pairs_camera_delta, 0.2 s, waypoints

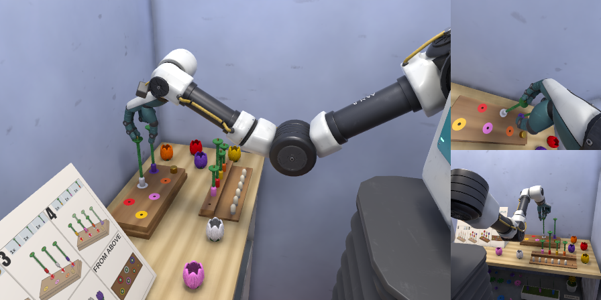R -215 -36 888, -5 87 49, -88 -28 39, 38, tips 15 20 124, 24 73 125, 6 73 124, -10 40 66, -22 39 59. Base. Camera 597, 3 -88 -48

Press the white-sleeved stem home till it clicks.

position x=+5 y=+28 z=+13 rotation rx=-0.7 ry=+0.3 rz=-1.6 grip=+1 thumb thumb_x=+0 thumb_y=-1 thumb_z=+0 index index_x=+0 index_y=+1 index_z=+0 middle middle_x=+0 middle_y=+1 middle_z=+1 ring ring_x=+0 ring_y=+0 ring_z=+0 little little_x=+0 little_y=+0 little_z=+0
